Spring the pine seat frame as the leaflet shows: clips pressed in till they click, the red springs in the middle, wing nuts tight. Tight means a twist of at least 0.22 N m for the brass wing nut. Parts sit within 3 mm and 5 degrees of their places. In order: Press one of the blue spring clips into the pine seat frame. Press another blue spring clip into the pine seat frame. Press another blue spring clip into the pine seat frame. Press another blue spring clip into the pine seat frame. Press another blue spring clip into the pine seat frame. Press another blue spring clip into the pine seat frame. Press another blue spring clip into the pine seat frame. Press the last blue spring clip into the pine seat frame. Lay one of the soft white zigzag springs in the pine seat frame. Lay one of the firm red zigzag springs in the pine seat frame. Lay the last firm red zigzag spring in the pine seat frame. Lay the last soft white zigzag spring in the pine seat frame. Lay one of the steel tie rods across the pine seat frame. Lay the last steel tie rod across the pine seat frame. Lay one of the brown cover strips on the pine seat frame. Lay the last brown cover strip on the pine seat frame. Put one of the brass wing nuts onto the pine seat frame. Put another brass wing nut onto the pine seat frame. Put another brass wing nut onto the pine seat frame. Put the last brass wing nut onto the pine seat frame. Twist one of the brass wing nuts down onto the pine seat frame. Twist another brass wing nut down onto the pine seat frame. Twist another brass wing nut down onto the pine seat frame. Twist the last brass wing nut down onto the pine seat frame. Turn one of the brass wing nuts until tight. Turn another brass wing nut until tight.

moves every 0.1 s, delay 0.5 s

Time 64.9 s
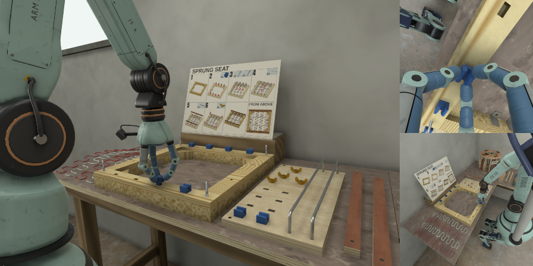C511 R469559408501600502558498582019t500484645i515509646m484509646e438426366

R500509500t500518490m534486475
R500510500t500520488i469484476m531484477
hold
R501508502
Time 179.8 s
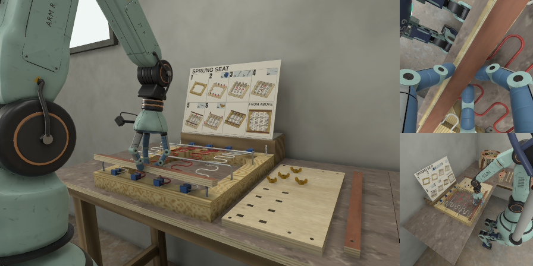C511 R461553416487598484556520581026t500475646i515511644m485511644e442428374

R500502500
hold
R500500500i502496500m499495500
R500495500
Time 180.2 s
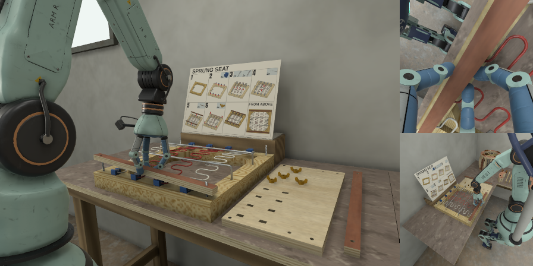C511 R461556416487598484556520581024t500475647i514510644m487510644e443429375

R500489500499500499500
R500490501498501496500
R501495503498501494500
R501498502499501495500
Rt500509497m498494499
R499500500500500500500
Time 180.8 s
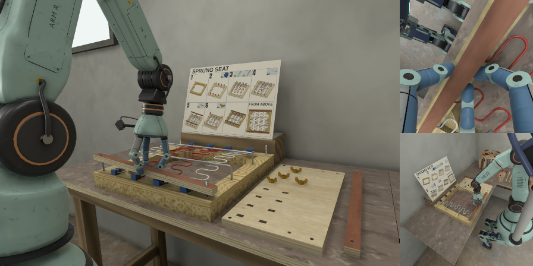C511 R461554416487598484556520581025t500474647i515510644m486510644e442428374

hold
Rt500508497i499498499m502497499
hold
hold
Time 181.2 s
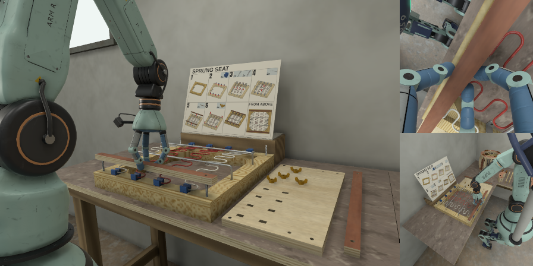C511 R461552416494598482558518579025t500474647i515510644m486510644e441428373

R500499500500499500500
R500498500
R500498500500499501500
R500498500
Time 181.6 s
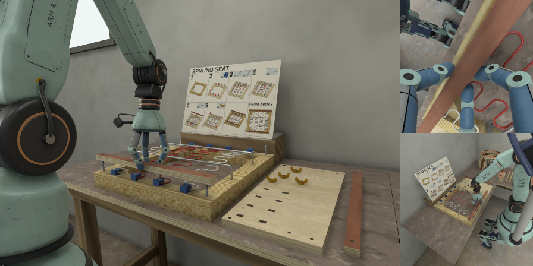C511 R461552416493598482558518579025t500475647i514511644m486510644e441428373

hold
R500499500500499500500
hold
hold
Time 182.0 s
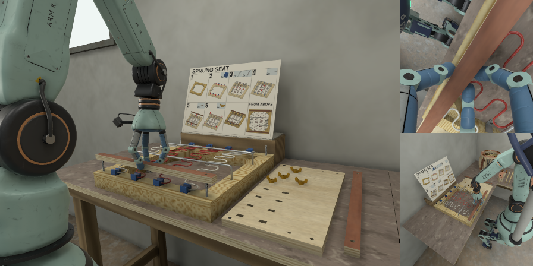C511 R461552416493598482557518580025t500475646i514511644m486511644e441427373

R500501500501500498500
R499502499503501497500
R499503499
R500504499
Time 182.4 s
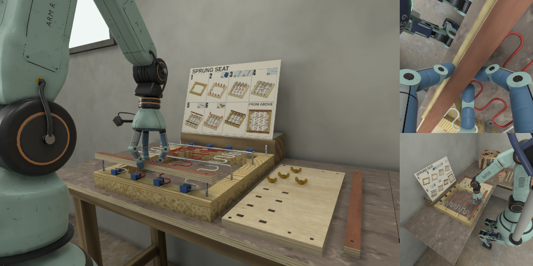C511 R461551416493598482556519581025t500475646i514511644m486511644e441427372

R500505500
R500506500
R500508500
R500509500
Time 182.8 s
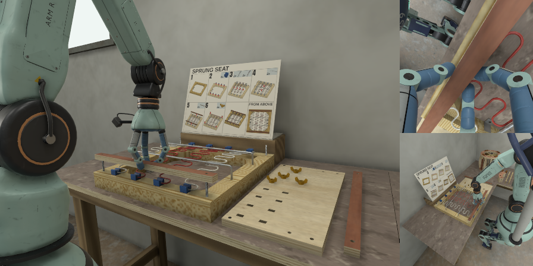C511 R461552416495599485557515581025t500475646i514511644m486511644e440427371

R500507500
R500505500
hold
hold
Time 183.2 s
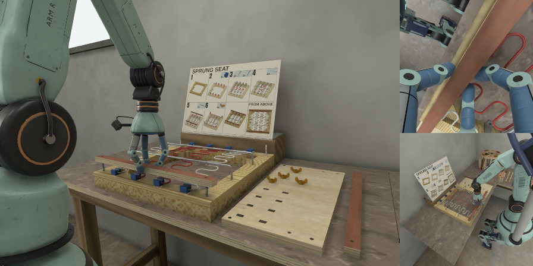C511 R461555416495599485557515581025t500475646i514511644m486511644e441428373

R500500500
hold
hold
Rt500505498i502498500m498498499
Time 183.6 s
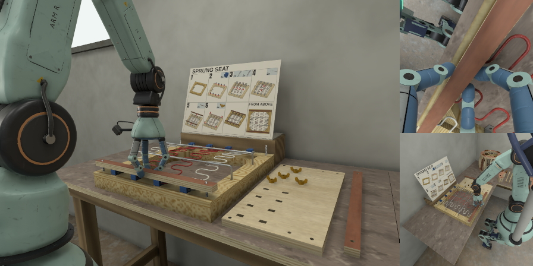C511 R461558416495599485557515581025t500475646i514511644m486511644e442428375

R500499500t500500499i506501502m493501502
R500498500t500497500i509503503m490503502
R500497500i510503503m490502503
R500496500t500498501i508502502m492502502
R500496500i503501501m497501501
R500497500
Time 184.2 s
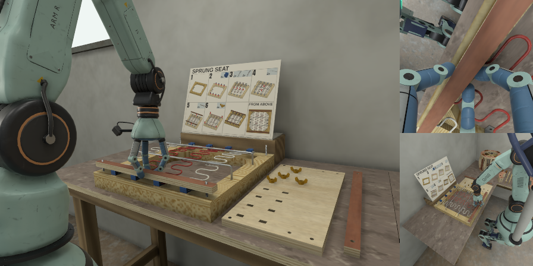C511 R461558416495599485557515581027t500475646i515512644m485512644e442428375

Ri499500500
hold
hold
R500490499
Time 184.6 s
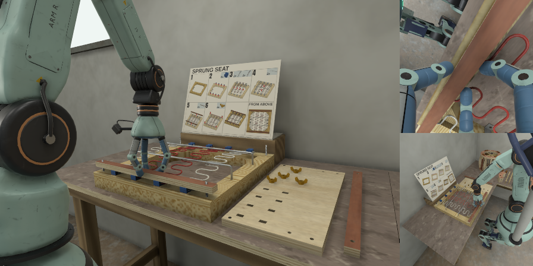C511 R461556416495599485557515581042t500472647i525514647m475514647e442428374

R502479499
R513473497500498500500
R527473495500496500500t500497500i503501500m498501500
R540482494501492500500
R549493493502487500500
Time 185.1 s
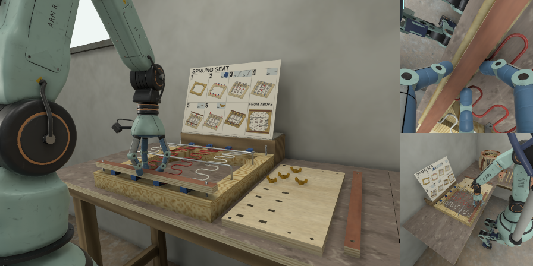C511 R461555416495599485557515581041t500472647i524514647m475514647e441427372

R553499491502484501500
R553500491501484501500
R553500491501484500500
R552501491502484500500
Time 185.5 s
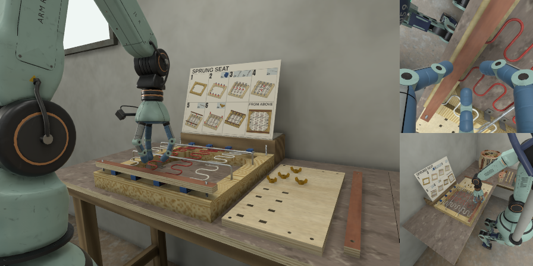C511 R469544415496599486553514583043t500470647i525515647m474515647e439426367

R553501491502484500500
R553501491502484500500
R553501491502484500500
R553501491502484499500
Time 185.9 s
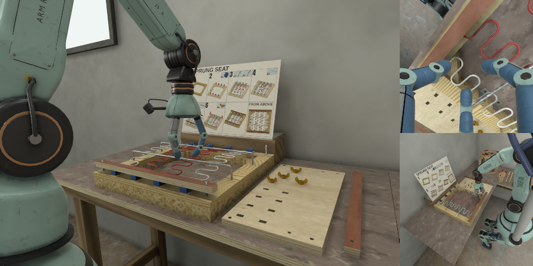C511 R492543411497599488533513594047t500469647i527515647m473515647e445428372

R554501491502484499500
R554501492502484500500
R554501491502484500500
R553501491502484500500
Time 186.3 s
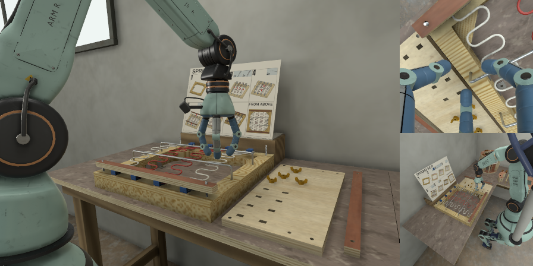C511 R515543407497600491509509599047t500469647i527515647m473515647e456432376

R552501492502484500500
R552501492502484500500
R552501491502484500500
R553502491502485500500
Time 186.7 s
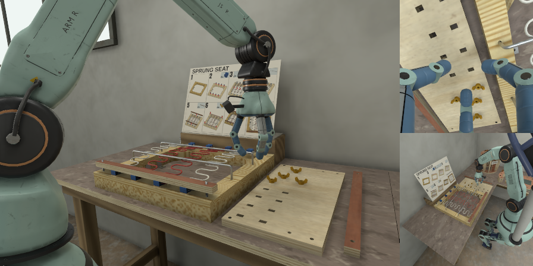C511 R539543403499600494485506599047t500469647i527515647m473515647e471440378

R553504491503485500500
R550508492503484501500
R542522493502484500500
R532536495502485500500
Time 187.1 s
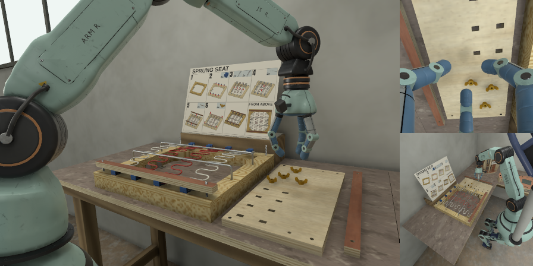C511 R562543399498600497461502592047t500469647i527515647m473515647e487451378

R517540498503485500500
R505539500503484500500
R500530500502484500500
R500521500502486500500
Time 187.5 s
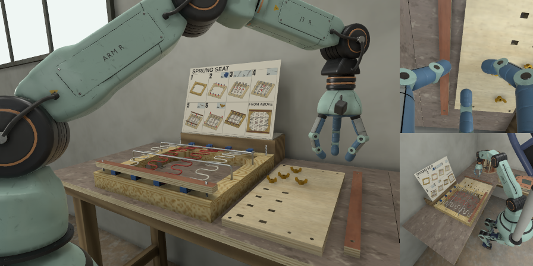C511 R584546395497600500440498580047t500469647i527515647m473515647e504471376

R500511500501492500500
R500503500
hold
R500500500500500500500
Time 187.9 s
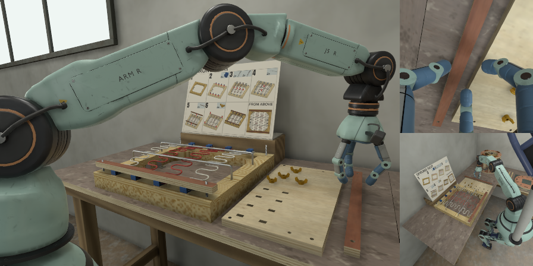C511 R590562394495600503423495563047t500469647i527515647m473515647e510482375

R500501500
R499507500
R499514501
R500515501501499500500
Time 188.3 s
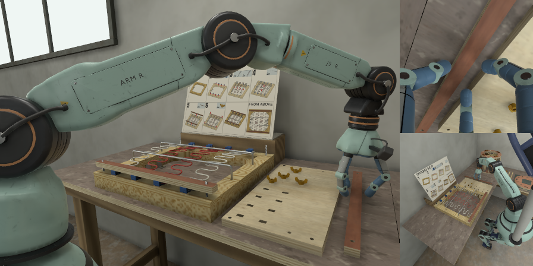C511 R590566394495600503417494555047t500469647i527515647m473515647e511484375

R500513500
R500507500
hold
hold
Rt500507500i494497500m505497500
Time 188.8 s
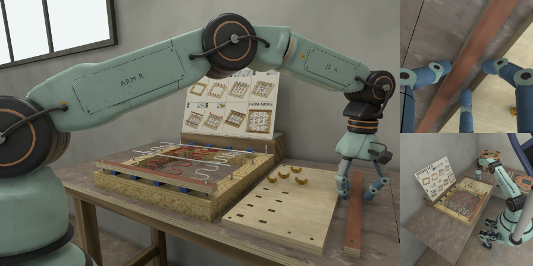C511 R590570394495600503416494555047t500469647i527515647m473515647e511485375

Rt500511500i490495500
Rt500506500i494497500m505497500
Rt500500499i494497499m506497499
Rt500504498i497497498m504498498
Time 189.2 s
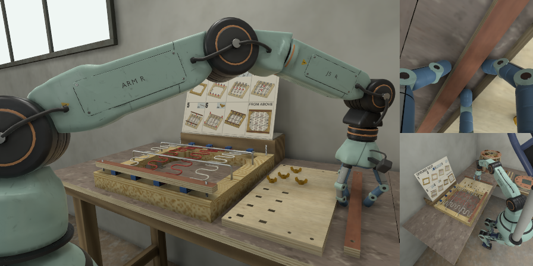C511 R590573394495600504416494554047t500469647i527515647m473515647e512486375

Rt500508497i493495496m506496497
Rt500512496i492493495m507495496
Ri493493496m506494497
hold
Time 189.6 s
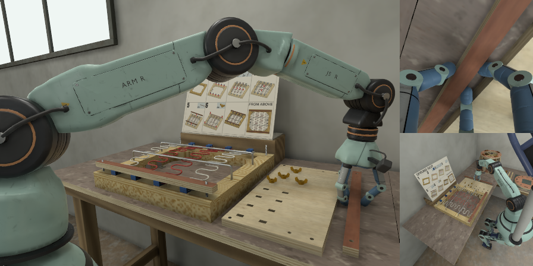C511 R590573394495600504416494554034t500475647i521513647m478513647e512486375

Rt500509497i496493498m503494498
hold
R500499500
R500492500i497492498m502494499
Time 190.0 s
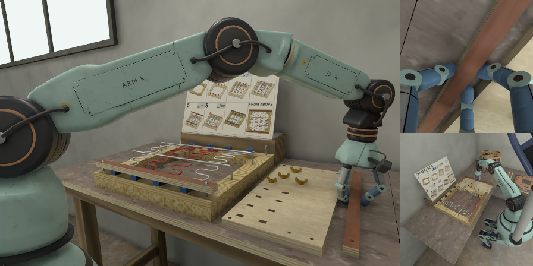C511 R590573394495600504416494554028t500476646i517512645m483512645e512486375

R500482500
R500471500
R499464500i498493498m501493498
R498459502500502500500
R496458505500504500500
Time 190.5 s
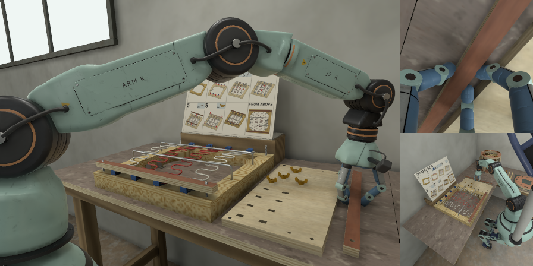C511 R590572394495600504416493554028t500476647i516511645m483511645e511485375

R490462514500506500500
R482469524500509501500t500511496i499492498m500494499
R477480532501513501500
R474489535501516500500
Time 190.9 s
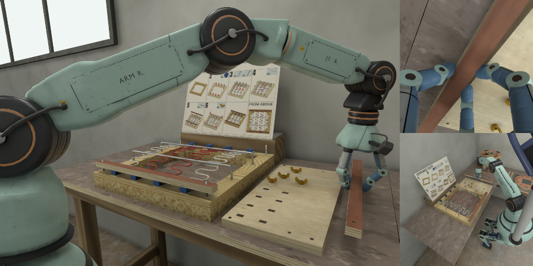C511 R590559395495600504416494554028t500475647i517511646m483511645e509479375

R473495537501518500500
R473498537502518501500
R473500536502518501500
R473500536501519501500
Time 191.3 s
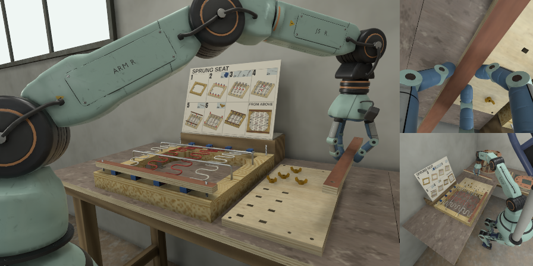C511 R584544402496600505423493564028t500475647i517510646m482510645e502470378

R473499537501519501500
R474499536501519500500
R474500536502519500500
R473500537502519501500
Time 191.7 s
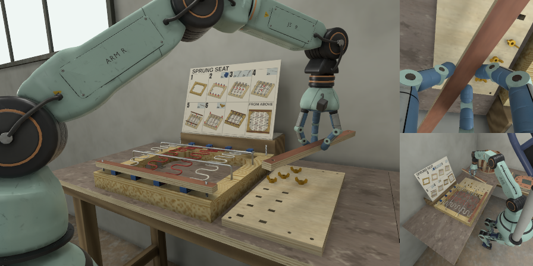C511 R573542419497600508443491582028t500475647i517510646m482511645e494461385

R472499537502519501500
R472500537501519500500
R473499537501519500500
R473499537502519501500
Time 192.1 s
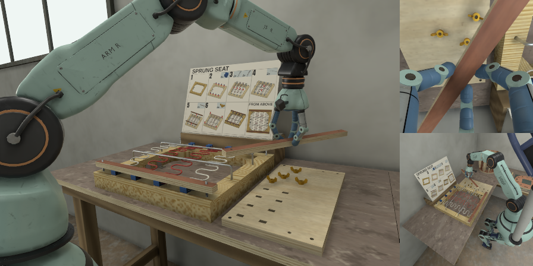C511 R561542435499599510470490595028t500475647i517510646m482510645e486457390

R473500537502519501500
R474500536501519500500
R473500537502519500500
R473500537502518501500
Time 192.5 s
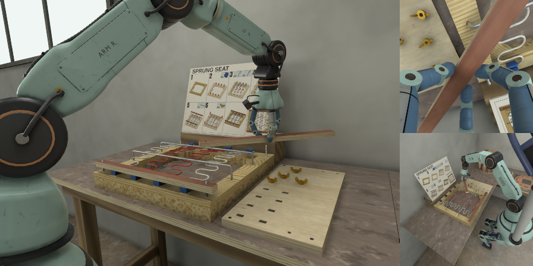C511 R549542452502599512499488599028t500475647i517510646m482510645e479455396

R473500537502517501500
R473500537501516500500
R473501537501512500500
R474503536501509500500
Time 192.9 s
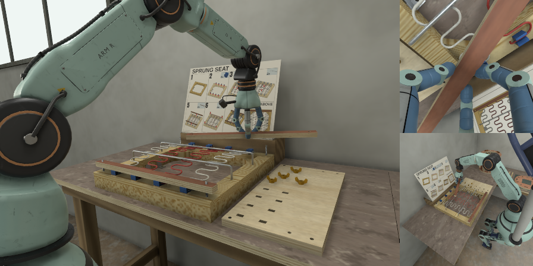C511 R537542468506599513527486595028t500475647i517510646m482510645e474455402

R479506529501505500500
R484509521501502500500t500510496i493495496m506496497
R492512511
R498513504
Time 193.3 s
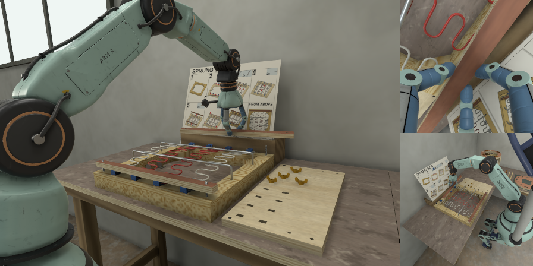C511 R525542485508599513550485585028t500475647i517510646m482510645e469460410

R500508500i496494498
R500502500
hold
Ri496495498
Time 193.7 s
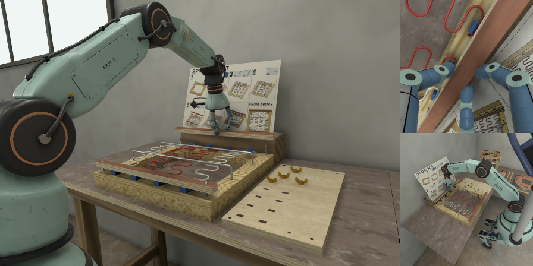C511 R517546496509599513556484581027t500475647i516511645m483511645e467465416

R500501499
R500505499
R501509500500501501500
R501508501
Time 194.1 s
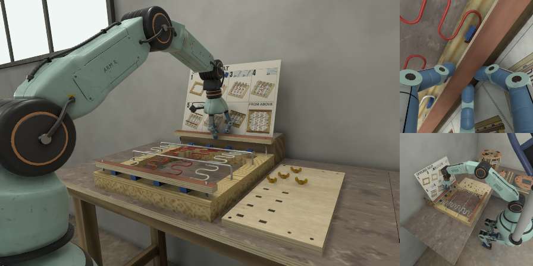C511 R517548497509599513556484581025t500476647i514511645m485511644e467465416

R500506501
R500506500
R500507500
R500506501499500500500
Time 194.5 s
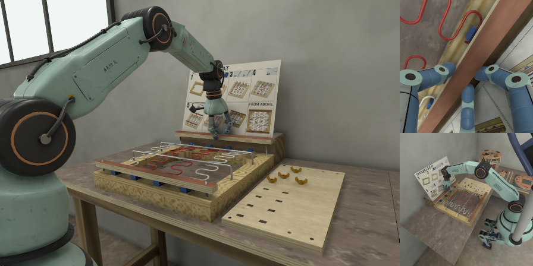C511 R517550496509599513556484581025t500476647i514511645m485511644e468466417

Ri499494498m501495499
hold
hold
R500503500
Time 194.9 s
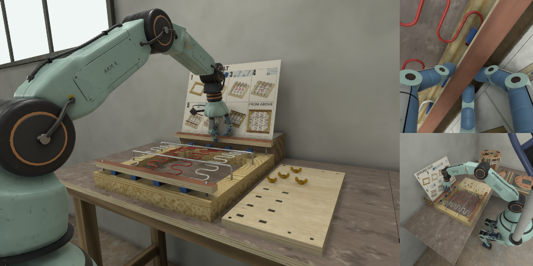C511 R517552497508599513557484581023t500476646i512511644m486511644e468467417

R500502500i500494500
R500502501500499500500
hold
R500503501
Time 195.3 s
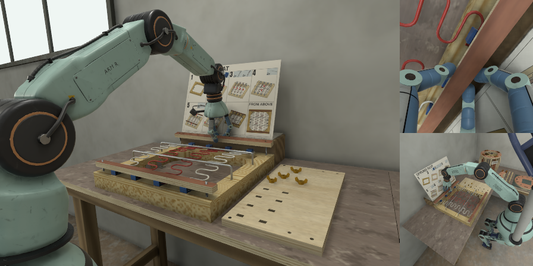C511 R517552497508599513557485581023t500476646i512511643m487511644e468467417

Ri500493499m500494499
hold
R500503501499499500500
hold
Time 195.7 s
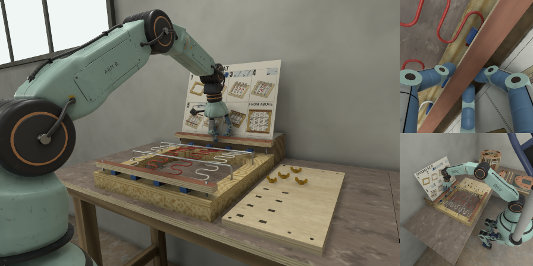C511 R517552497508599513556485581023t500476646i512511644m486511644e468467417

hold
R500499500i501493499
R500496500
R500496500
hold
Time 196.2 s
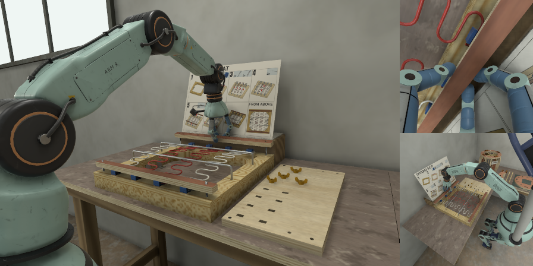C511 R517552497508599512555485582023t500476647i512511644m486511644e468467417

R500499500
hold
hold
R500500500501500500500i502493499
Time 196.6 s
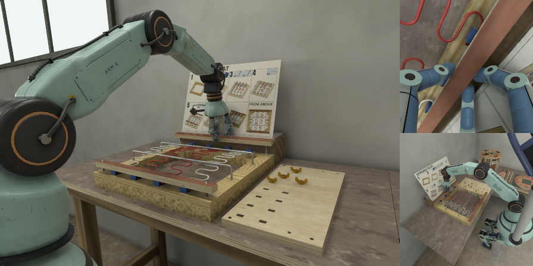C511 R517551497508599512555485582023t500475647i512511644m486511644e468467417

R501500500502500501500
R501501500
R500503500i497496498m502496499
R499504500
R500504500
R501505501
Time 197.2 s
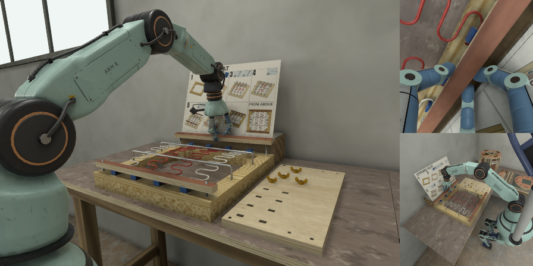C511 R517551497508599513555485582023t500475647i513510644m486511644e468467417

R501505501
hold
hold
R500499501
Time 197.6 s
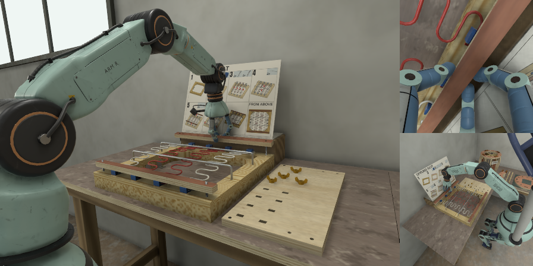C511 R517552497508599514555484582023t500475647i512511644m486511644e468467417

R500496501
R499496500499500499500i499494499m502496498
R499497500498500498500
hold
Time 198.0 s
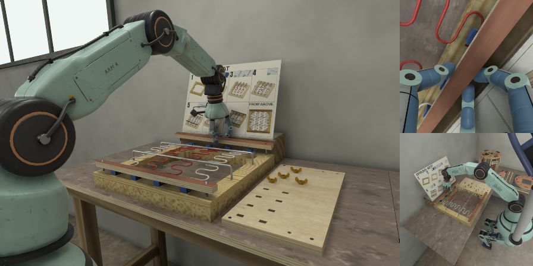C511 R517553497507599514555484582023t500476647i512511644m487511644e468467417

hold
hold
R500499499500499499500
hold
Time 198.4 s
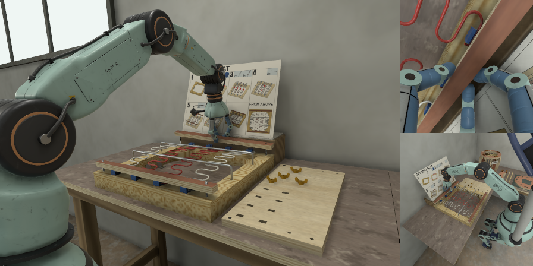C511 R517552497509599512555485582023t500476647i512511644m487511644e468467417

R500501499
R500504500
R500505500
R500504500
hold
